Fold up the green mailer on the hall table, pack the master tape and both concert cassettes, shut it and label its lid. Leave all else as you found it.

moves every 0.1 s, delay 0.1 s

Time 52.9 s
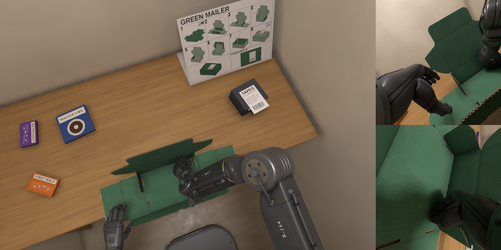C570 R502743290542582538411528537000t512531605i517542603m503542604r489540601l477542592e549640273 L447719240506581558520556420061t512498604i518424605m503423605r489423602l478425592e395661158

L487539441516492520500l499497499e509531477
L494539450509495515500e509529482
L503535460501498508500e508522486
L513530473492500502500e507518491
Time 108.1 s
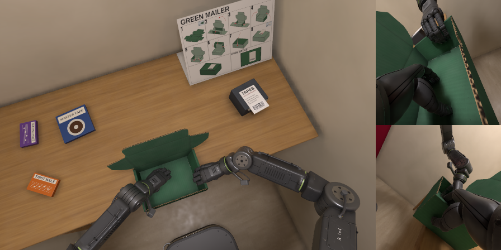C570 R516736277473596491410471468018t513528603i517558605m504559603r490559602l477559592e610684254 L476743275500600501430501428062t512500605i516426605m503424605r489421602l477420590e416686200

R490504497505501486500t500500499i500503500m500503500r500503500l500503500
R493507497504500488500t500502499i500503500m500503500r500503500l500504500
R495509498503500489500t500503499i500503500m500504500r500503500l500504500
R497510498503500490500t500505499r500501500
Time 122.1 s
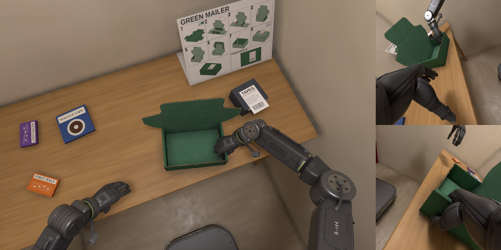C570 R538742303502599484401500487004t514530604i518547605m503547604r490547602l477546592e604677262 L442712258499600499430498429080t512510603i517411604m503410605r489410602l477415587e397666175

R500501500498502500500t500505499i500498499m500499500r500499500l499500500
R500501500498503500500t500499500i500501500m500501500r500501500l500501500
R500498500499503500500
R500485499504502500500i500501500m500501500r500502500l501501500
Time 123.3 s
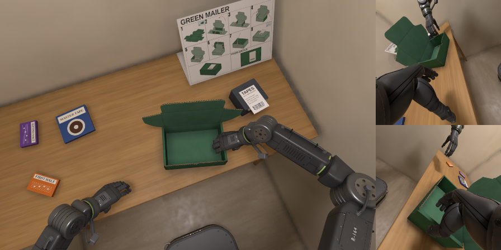C570 R537719303500600500400500490049t513508604i518570605m503570605r490570602l476571592e615667259 L442712258499600499430498429080t512510603i517411604m503410605r489410602l477415587e397666175

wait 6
R500499498
hold
hold
hold
Lt501500500
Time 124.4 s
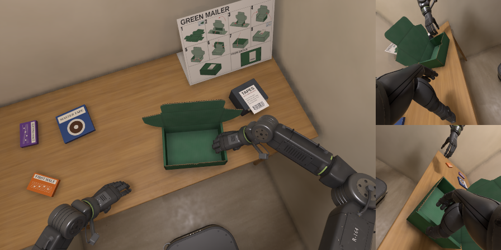C570 R537718303500600500400500490050t513508604i518570605m503571605r490570602l477572592e615667258 L442712258499600499430498429080t512510603i517411604m503410605r489410602l477415587e397666174

Lt515496501i501495498m500498499
Lt539469498i502485492m500487497r500494498l498497498
Lt549443484i504474482m500478493r499487495l496492495
Lt533425467i504474480m500469485r497477487l492486490
Lt499430462i503483485r497479486l491483485
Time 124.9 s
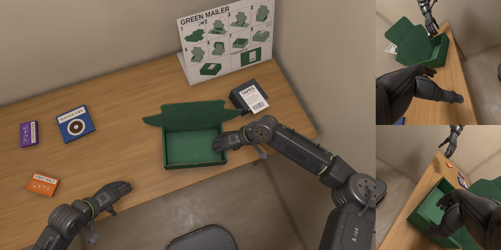C570 R537718303500600500400500490050t513508604i518570605m503571605r490570602l477572592e615667258 L442712258499600499430498429074t551485602i519398598m503397603r489404600l476413586e397666175

Li501493493m500487491r498486489l493490490
Lt483479488i501497497m500494494r499492493
Lt490493496i501497496m500496495r499494494l498498497
Lt494497498
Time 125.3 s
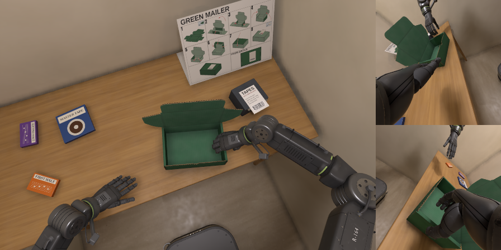C570 R537718303500600500400500490050t513508604i518570605m503571605r490570602l477572592e615667258 L442712258499600499430498429025t552416564i522382585m503374589r486382586l468400576e397666175

Rt513507501i500509500m501503501r500501500 Lt497498499
Rt536526495i502524495m500518502r499510501l499503499 Li500499499
Rt545546482i503539485m500536496r498528496l497508497
Rt531559467i504534483m500544488r497536491l493521489
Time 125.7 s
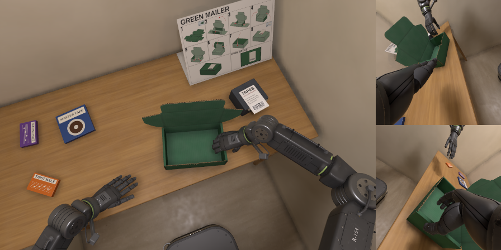C570 R537718303500600500400500490051t538521604i519587603m503582607r489577603l476574591e615667258 L442712258499600499430498429025t547413563i523379581m503371585r485378582l467399575e397666175

Rt502557462i503525483m501534484r496538481l491525483
Rl494519486
Rt489516488m500509492l497509492
Rt491505498i500502497m500506494r500504495l499505495
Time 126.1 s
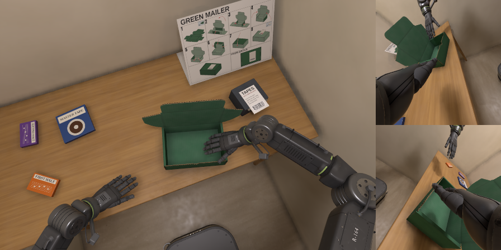C570 R537718303500600500400500490026t556581565i522618585m504622592r485617587l468598577e615667258 L442712258499600499430498429024t547413563i523379581m503371585r485378582l467399575e397666175

R499499499499502500500t495502500i500502497m500505496l499503497 L500500501499498499500
R490496497492513498500i500502498m500503497e494497505 L500501509495487494500
R480492494484525496500t498501500e489495509 L500502518490475489500
R472489492478536495500m500501498l500500499e485494512 L500502525486464484500
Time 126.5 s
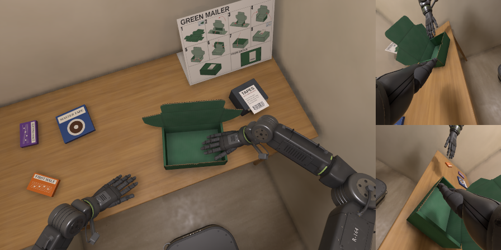C570 R536718302501600496400500497025t547586563i522620583m504628587r485621582l467603572e614666260 L442712259502600496434498425024t547413563i523379581m503371585r485378582l467399575e398667176

R468488491475541495500t500501499i500502498m500502497l500501499e484495512 L500503528485459481500
R468487491475543495500m500502497l500500499 L500503528484457480500
R468487490476544496500 L501503528484457480500
R468487490476544496500l500499501 L501503528484457480500
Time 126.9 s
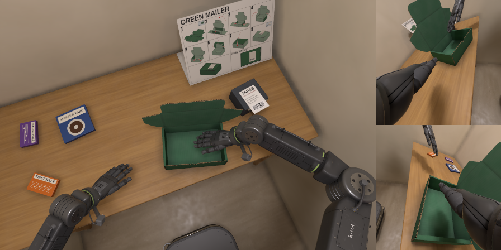C570 R526714299499595470408511538024t547587562i522621581m504627588r485621582l467603571e609665263 L442713268526595485471493405024t547413563i523379581m503371585r485378582l467399575e400669182

R468488489476545497500 L501503529484457480500
R468488489477545499500 L501504529485457480500
R468488488478545500500 L501504529485457479500
R469488488478546501500e488496507 L501504528486457479500e508505517
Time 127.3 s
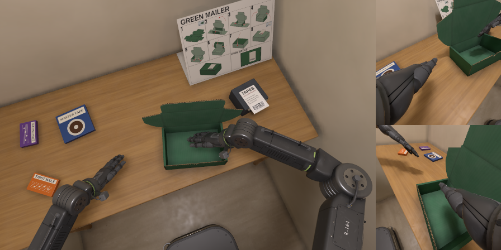C570 R517711296485587452431526568024t547587562i522621581m504627589r485621582l467603572e606664265 L443714276550586486508479402024t547413563i523379581m503371585r485378582l467399575e402671187

R469488487478546502500 L501504528486456479500
R469487487478546503500 L502504528486456479500
R469487486478546504500 L502505528486456479500
R468488485478545505500 L503504528487457479500
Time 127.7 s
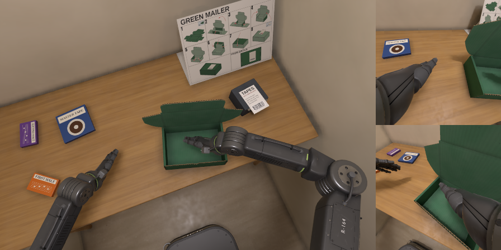C570 R506706293458574447470543585024t547587562i522621581m504627589r485621582l467603572e603663267 L444715286571570502543458420024t547413563i523379581m503371585r485378582l467399575e404672192

R468488485478545507500 L504504528488457478500
R468488484478545508500 L504504529488457478500
R468488484477545510500e479508506 L504505529489456478500
R467488484476545511500 L505504530490456478500
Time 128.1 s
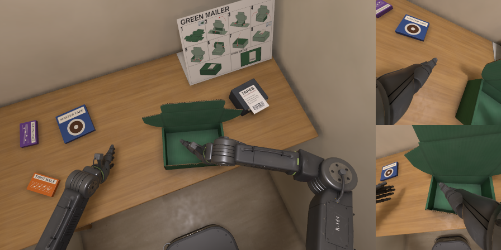C570 R494702288427557462511565575024t547587562i522621581m504627589r485621582l467603572e596666269 L446716297579553532561434457024t547413563i523379581m503371585r485378582l467399575e409676199

R469489485478542512500 L506504528491458479500e518508522
R477491488483531509500 L505502520493469484500e514504517
L503501511
hold
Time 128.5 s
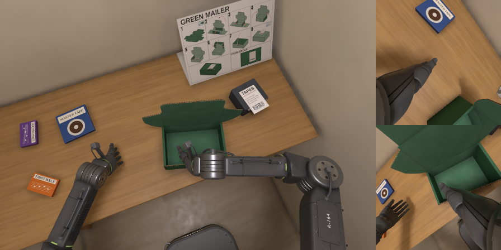C570 R485699285411543483529580552024t547587562i522621581m504627589r485621582l467603572e591668270 L447717306571542557557419488024t547413563i523379581m503371585r485378582l467399575e413678203

hold
hold
hold
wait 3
L500498499
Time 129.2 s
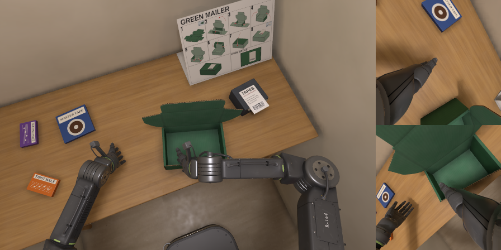C570 R483698285409540487530583547024t547587562i522621581m504627589r485621582l467603572e590668271 L447717307568540561555417493024t547413563i523379581m503371585r485378582l467399575e414678204

hold
hold
B502502500
B507508501
L500500499 B514518501
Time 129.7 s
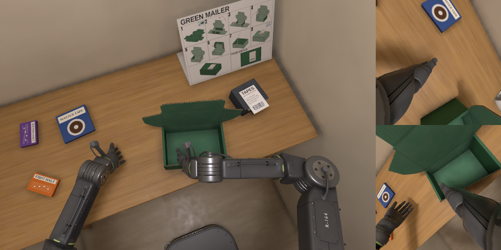C570 R483698285409540487530583547024t547587562i522621581m504627589r485621582l467603572e588668271 L446717307568541561556417493024t547413563i523379581m503371585r485378582l467399575e413678205

B522527502
B529536503
B535543504
B540548504
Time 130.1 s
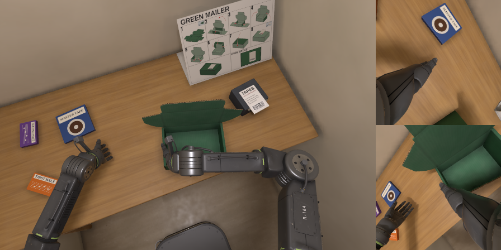C570 R464698290409540487530583547024t547587562i522621581m504627589r485621582l467603572e570668277 L427717313568540561556417493024t547413563i523379581m503371585r485378582l467399575e396678210

B543551504
B544553504
B543553504
B542551504
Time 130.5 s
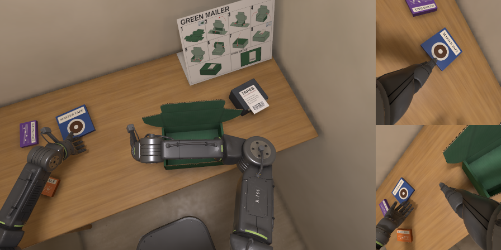C570 R440698298410540486529583548024t547587562i522621581m504627589r485621582l467603572e550668285 L403717320567540562556417494024t547413563i523379581m503371585r485378582l467399575e375678215

B539547504
B534541503
B528534503
B521526502
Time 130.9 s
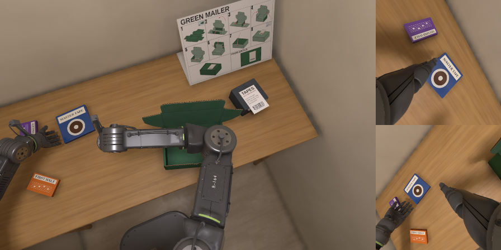C570 R413698305410541485529583548024t547587562i522621581m504627589r485621582l467603572e521668294 L376717327567540563555417494024t547413563i523379581m503371585r485378582l467399575e347678223

B514517502
hold
hold
hold
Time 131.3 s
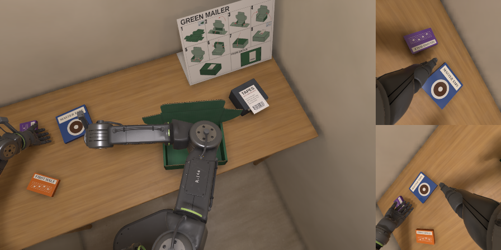C570 R407698307410540484529583548024t547587562i522621581m504627589r485621582l467603572e515668296 L370717328566540563555417495024t547413563i523379581m503371585r485378582l467399575e341678224

hold
hold
hold
hold
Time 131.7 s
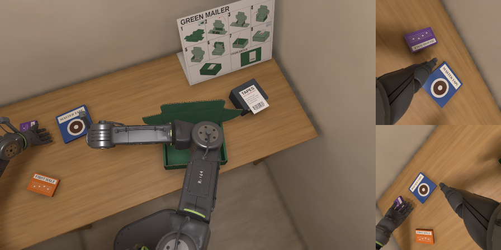C570 R408698307410540484529583548024t547587562i522621581m504627589r485621582l467603572e515668296 L371717328566540563556417495024t547413563i523379581m503371585r485378582l467399575e341678224

hold
hold
hold
hold
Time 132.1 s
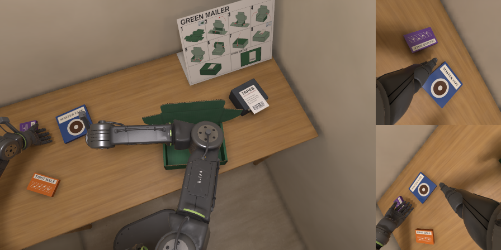C570 R408698307410540484529583548024t547587562i522621581m504627589r485621582l467603572e515668296 L371717328566540563556417494024t547413563i523379581m503371585r485378582l467399575e341678224

R493506512 L501499505
R486513525 L502499510
R480519536 L503501514
R478522541 L504505514501500501500
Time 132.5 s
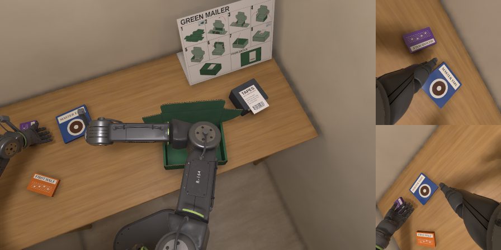C570 R405701313410540484528583548024t547587562i522621581m504627589r485621582l467603572e511670297 L371717330566540563556417494024t547413563i523379581m503371585r485378582l467399575e343678227

R478523542 L504510511
R478523542 L504513506
R478522542e464504501 L504516503
R477522542501501500500 L504516501
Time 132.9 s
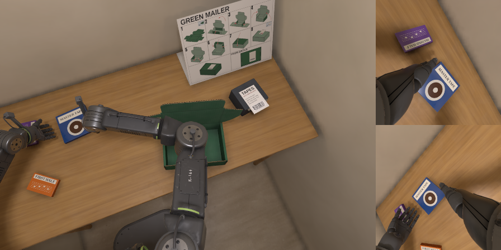C570 R398707324410540483528583548024t547587562i522621581m504627589r485621582l467603572e504672297 L372720333566540563556418494024t547413563i523379581m503371585r485378582l467399575e345679229

R477523542 L503512500
R478526540
R481532530
R485538519 L501501499
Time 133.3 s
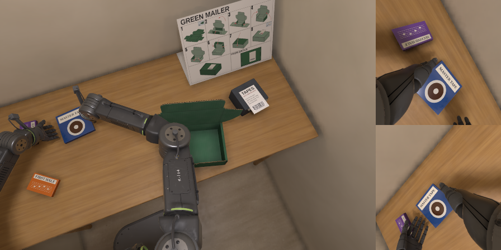C570 R390716339410540483528583548024t547587562i522621581m504627589r485621582l467603572e489674296 L373724334566540563556418494024t547413563i523379581m503371585r485378582l467399575e347681229

R491538509 L501507499
R495532503 L502512500
R494521498 L505512502
R491510495 L510507504
